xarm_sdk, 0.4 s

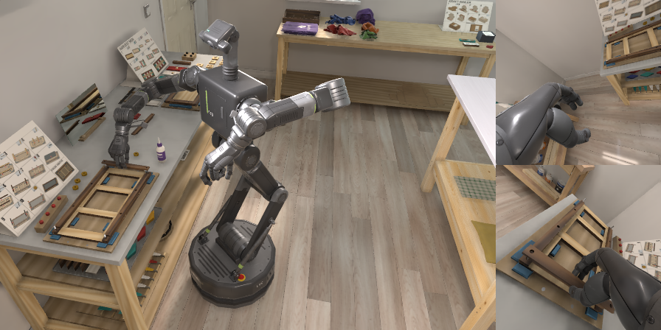R 425 -239 72, 0 -1 -100, 74 67 0, 17, tips 15 31 124, 23 63 125, 6 63 125, -10 37 60, -21 41 53. L 332 395 362, 0 0 -100, -95 30 0, 46, tips 15 -16 124, 24 -77 125, 6 -77 125, -10 -40 66, -22 -39 60. Base. Camera 822 1151 1119, -50 -61 -62, -78 62 1
right.set_servo_cartesian([425.3, -238.7, 71.8, -179.8, 0.7, 132.2])
right.set_gripper_position(151)
right.move_thumb(15.2, 30.9, 124.2)
right.move_index(23.0, 63.3, 125.2)
right.move_middle(6.3, 62.6, 125.5)
right.move_ring(-9.5, 36.6, 60.0)
right.move_little(-21.4, 40.5, 53.1)
left.set_servo_cartesian([331.8, 394.9, 361.8, -180.0, -0.3, -107.4])
left.set_gripper_position(406)
left.move_thumb(14.8, -16.1, 124.2)
left.move_index(23.7, -76.9, 125.2)
left.move_middle(5.7, -77.0, 124.8)
left.move_ring(-10.2, -39.9, 65.7)
left.move_little(-21.6, -38.9, 59.8)
base.move(0.0, 0.0, 0.0)

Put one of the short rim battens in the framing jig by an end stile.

right.set_servo_cartesian([426.4, -238.6, 68.4, -179.5, 0.3, 132.7])
right.set_gripper_position(23)
right.move_thumb(16.6, 47.8, 118.9)
right.move_index(22.1, 56.7, 123.2)
right.move_middle(5.6, 54.1, 121.4)
right.move_ring(-9.6, 36.5, 60.1)
right.move_little(-21.2, 40.6, 53.0)
left.set_servo_cartesian([331.8, 395.0, 361.8, -180.1, -0.3, -107.4])
left.set_gripper_position(407)
left.move_thumb(14.9, -16.4, 124.2)
left.move_index(23.7, -76.2, 125.1)
left.move_middle(5.8, -76.9, 124.9)
left.move_ring(-10.4, -40.1, 65.8)
left.move_little(-21.3, -39.1, 59.1)
base.move(-0.1, 0.0, 0.0)
